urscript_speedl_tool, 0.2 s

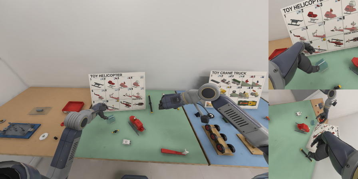R 180 429 339, -4 89 45, -100 0 -9, 16, tips 15 25 124, 15 69 126, 7 43 74, -10 40 66, -21 39 60. L -190 512 363, 35 91 23, 29 12 -95, 57, tips 15 -11 124, 24 -83 125, 7 -83 126, -10 -40 66, -21 -39 60. Base. Camera 601, 0 64 77, 100 0 0

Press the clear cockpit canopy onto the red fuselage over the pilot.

speedl(in_tool([0.000, 0.000, 0.000, 0.00, 0.00, 0.00]), a=5) # right
rq_move(210) # right
set_thumb([0.000, 0.000, 0.000]) # right
set_index([0.000, 0.000, 0.000]) # right
set_middle([0.000, 0.000, 0.000]) # right
set_ring([0.000, 0.000, 0.000]) # right
set_little([0.000, 0.000, 0.000]) # right
speedl(in_tool([0.015, 0.036, 0.041, -0.06, 0.16, -0.67]), a=5) # left
rq_move(103) # left
set_thumb([0.000, 0.000, 0.000]) # left
set_index([0.000, 0.000, 0.000]) # left
set_middle([0.000, 0.000, 0.000]) # left
set_ring([0.000, 0.000, 0.000]) # left
set_little([0.000, 0.000, 0.000]) # left
set_base([0.000, 0.000, 0.00])
